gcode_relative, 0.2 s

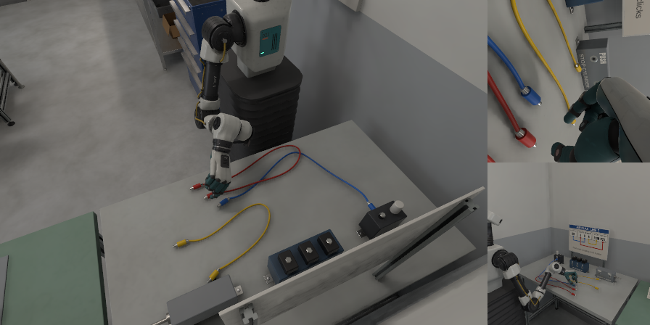R 443 -418 921, 2 -65 -76, 100 -3 5, 16, tips 16 26 125, 15 69 126, 6 44 74, -10 40 66, -21 39 59. Base. Camera 930 -506 1700, -55 24 -80, 44 90 -3

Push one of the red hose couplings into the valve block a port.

G91 G1 X-12.7 Y28.8 Z0.6 A0.3 B-0.1 C3.1 S15.5
